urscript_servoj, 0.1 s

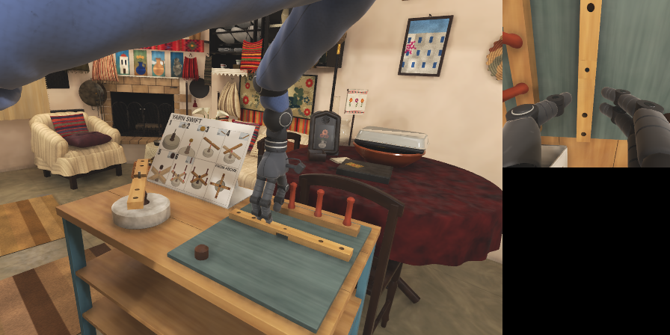R joints 114 27 -125 102 -62 16 -29, 782 -144 75, 1 0 -100, -98 -19 -1, 50, tips 0 -37 177, 15 36 178, -15 35 178. Torso joints 634. Base. Camera 188 -628 446, 69 66 -31, 70 -71 5
servoj([1.9954, 0.4764, -2.1880, 1.7810, -1.0903, 0.2742, -0.5087])
rq_move(172)
set_thumb([0.000, -0.037, 0.177])
set_index([0.015, 0.036, 0.178])
set_middle([-0.015, 0.035, 0.178])
set_torso([0.634])
set_base([0.000, 0.000, 0.0000])

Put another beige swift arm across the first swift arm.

servoj([1.9912, 0.4753, -2.1887, 1.7795, -1.0883, 0.2704, -0.5078])
rq_move(174)
set_thumb([0.000, -0.035, 0.177])
set_index([0.015, 0.034, 0.178])
set_middle([-0.015, 0.034, 0.178])
set_base([0.000, 0.000, -0.0001])
